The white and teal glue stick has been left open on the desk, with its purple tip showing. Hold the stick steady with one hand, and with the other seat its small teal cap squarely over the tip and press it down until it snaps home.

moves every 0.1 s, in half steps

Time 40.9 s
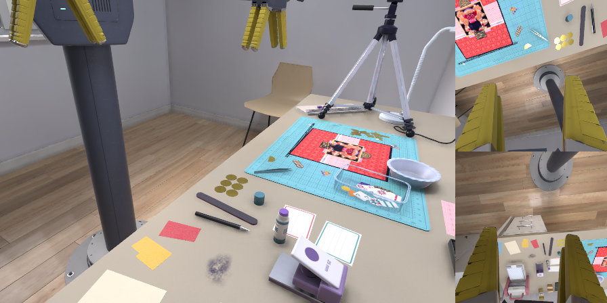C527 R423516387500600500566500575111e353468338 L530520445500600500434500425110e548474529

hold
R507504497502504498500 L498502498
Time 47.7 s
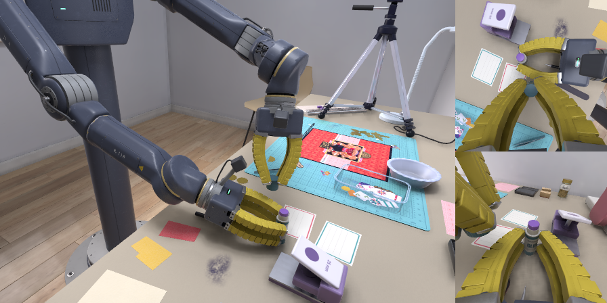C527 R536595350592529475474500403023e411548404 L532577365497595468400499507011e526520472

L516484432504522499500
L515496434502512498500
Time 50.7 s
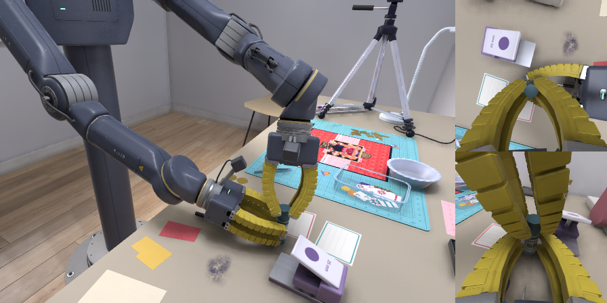C527 R536595350592529475474500403023e411548404 L535585349496595468401501515012e511517449

L500502502
L500498502
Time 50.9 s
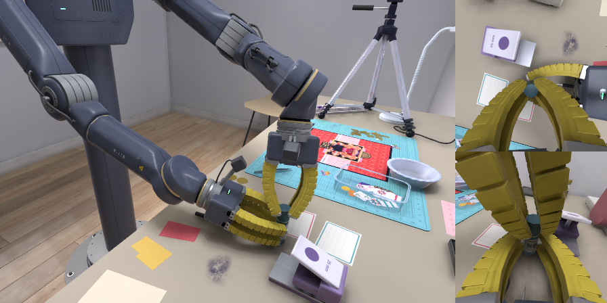C527 R536595350593529475474500403023e411548404 L535585350496595469401501515011e512516450

L500496500
hold
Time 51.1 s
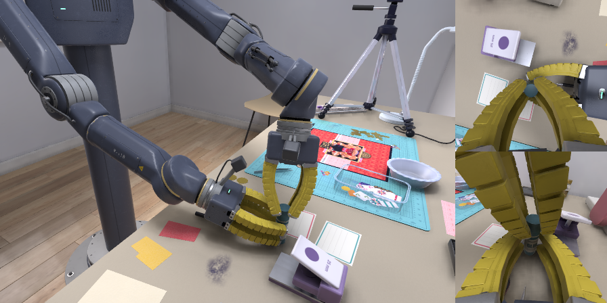C527 R536595350593529475474500403023e411548404 L535585350496595469401501515011e512516450

hold
hold
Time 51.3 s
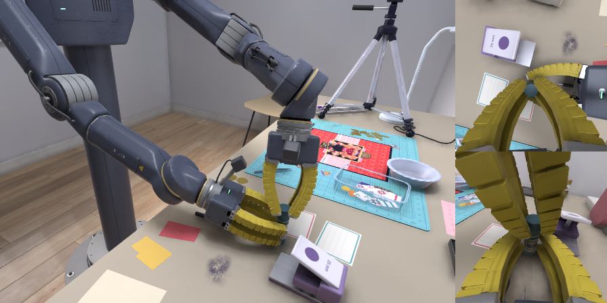C527 R536595350593529475474500403023e411548404 L535584350496595469401501515011e512516450

hold
L500496500
hold
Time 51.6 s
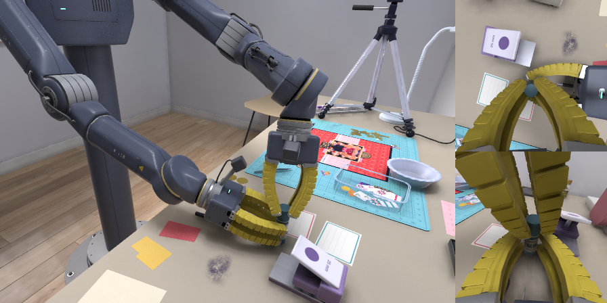C527 R536595350593529475474500403023e411548404 L535584350496595469401501515011e512516450

hold
hold
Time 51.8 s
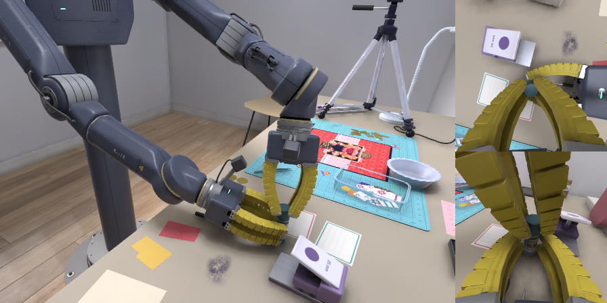C527 R536595350593529475474500403023e411548404 L535584350496595469401501515011e512516450

R500502500500500502519 L500496498500500500523
hold
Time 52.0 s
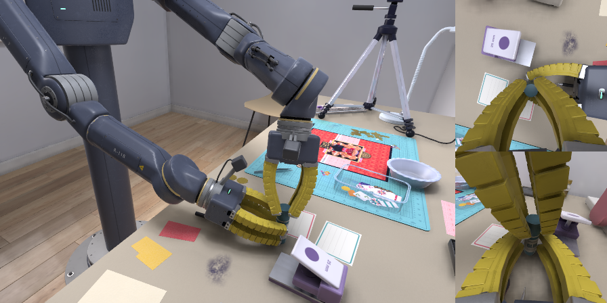C527 R536595350592529475474499403023e411548404 L535584350496595469401501515012e512516449

R498502500500500500500
hold
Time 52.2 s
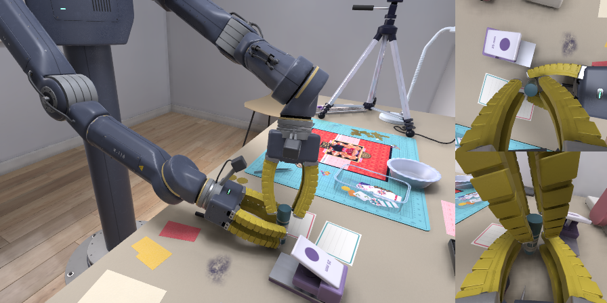C527 R536595350592529475474500403041e411548404 L535584349496595469401501515034e512516449

R500500500 L500502502
hold
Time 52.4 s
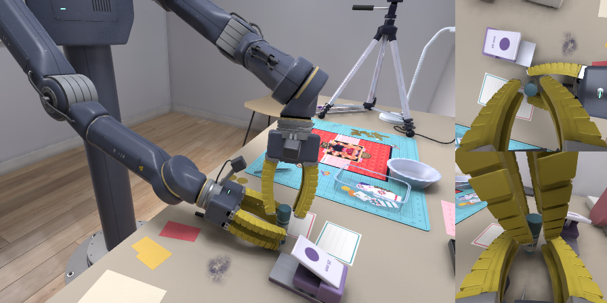C527 R536595350592529475474500403044e411548404 L535584350496595469401501515034e512516449

R496498501 L500498502
R489498502 L500490500
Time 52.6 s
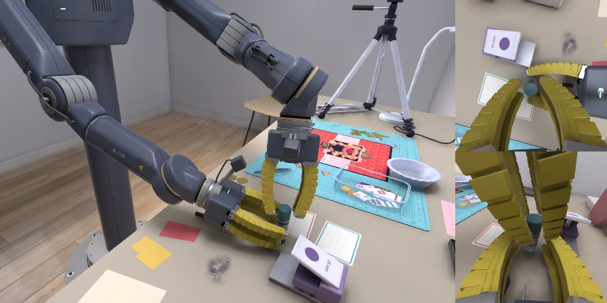C527 R536595350592529475474500403044e410548404 L535584350496595469401501515034e512516450

R478496505500500500507 L502480502500500500504
R469490511 L502468502
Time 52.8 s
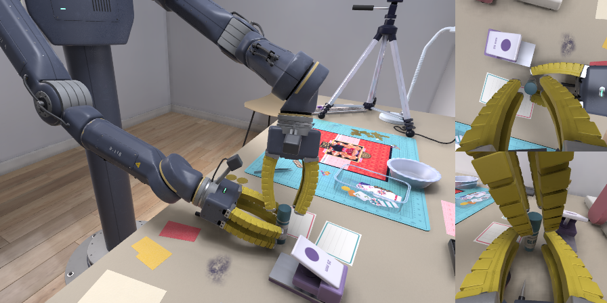C527 R534595350592529475474500403044e407551404 L535582350496595469401501515034e513516450

R458486515500500500512 L501460504500500500513
R447474519 L501446506
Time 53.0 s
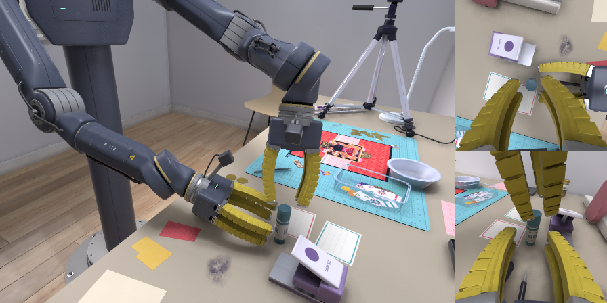C527 R528593352592530475474500403057e400557406 L535576350496595469401501515043e515514451

R439466517 L502434511500500500519
R437460516 L503428513
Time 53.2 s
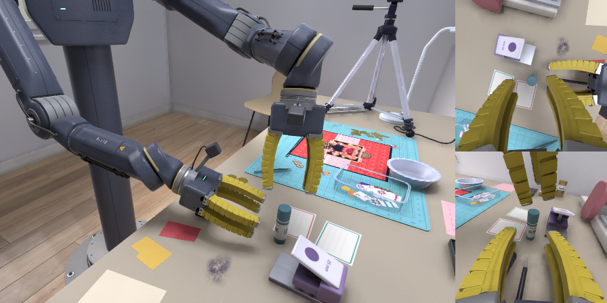C527 R521589354592530475474500403057e394563411 L535569351497595468401501515058e518512454

R441458515500500500503 L501434513500500502503
R455466510 L502452511
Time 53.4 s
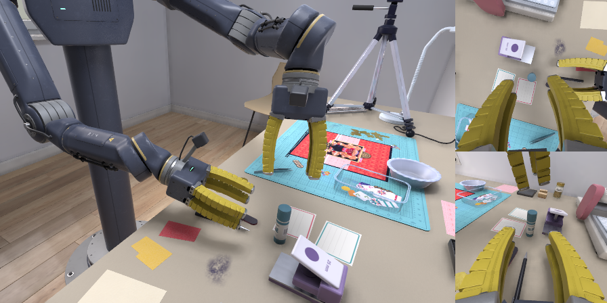C527 R515585355592530475474500404061e388568414 L535562353496595468401501515061e520510456

R472476508 L500468508e515480507
R489490504
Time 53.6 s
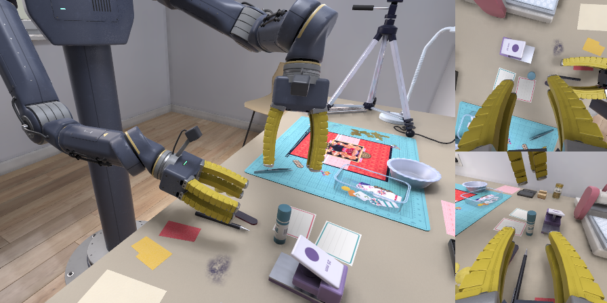C527 R513583356592530475474500403061e385570416 L536560353496595468401501515061e522508457

L502496502
hold
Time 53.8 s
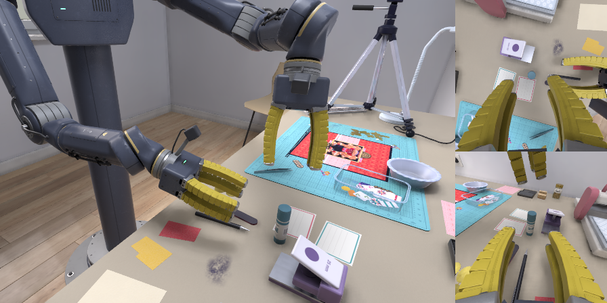C527 R513583356592530475474500403061e385570416 L536560354496595468401501515061e522507457

R500500500
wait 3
L500502500
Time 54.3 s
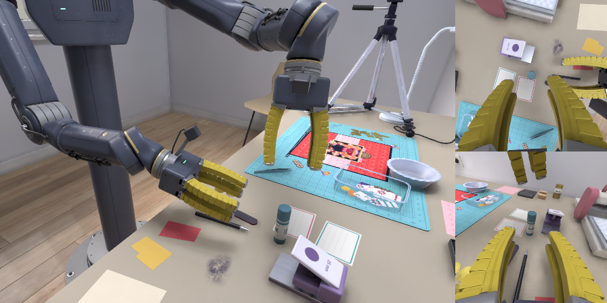C527 R513583356592530475474500403061e385570416 L536560354496595468401500515061e522507457

hold
hold
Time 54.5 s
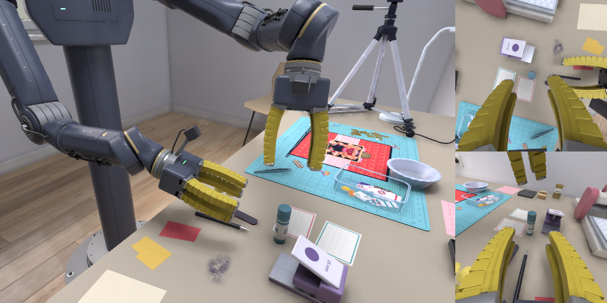C527 R513583356592530475474500403061e385570416 L536560354496595468401500515061e522508457

hold
hold
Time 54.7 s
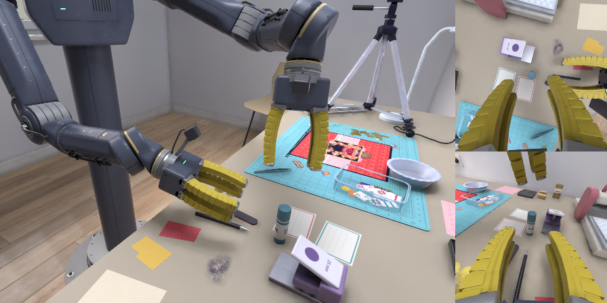C527 R513583356592530475474500403061e385570416 L536560354496595468401500515061e522508457

hold
hold
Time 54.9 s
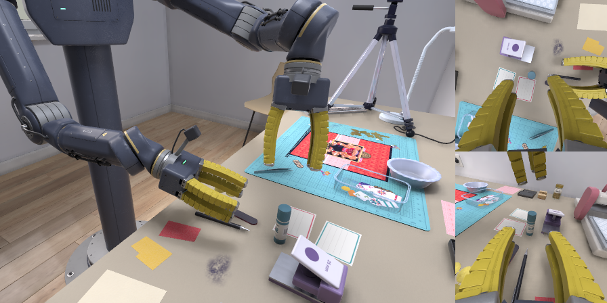C527 R513583356592530475474500403061e385570416 L536560354496595468401500515061e522508457

hold
hold
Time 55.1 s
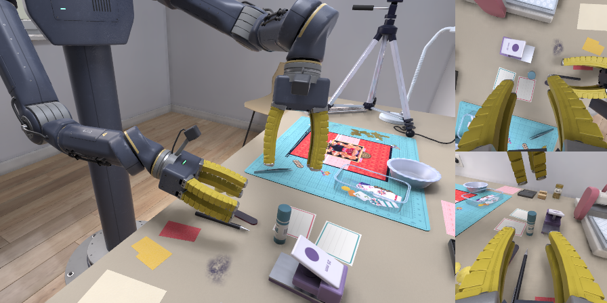C527 R513583356592530475474500403061e385570416 L536560354496595468401500515061e522508457

hold
hold
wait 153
done
